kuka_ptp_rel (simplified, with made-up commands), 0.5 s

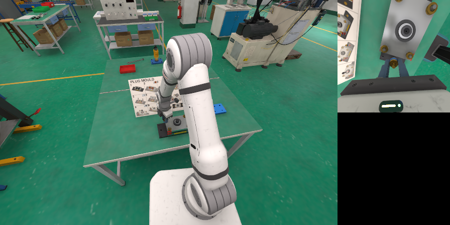R joints -16 34 117 -1 28 -104, 508 128 925, 1 0 -100, -86 -51 0, 24. Torso joints 574. Base. Camera 1 144 1601, 64 -5 -76, -8 -100 0

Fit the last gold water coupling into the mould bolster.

PTP_REL {A1 -3.74, A2 8.13, A3 -1.07, A4 -0.19, A5 -7.06, A6 -6.01}
GRIP(0.8)
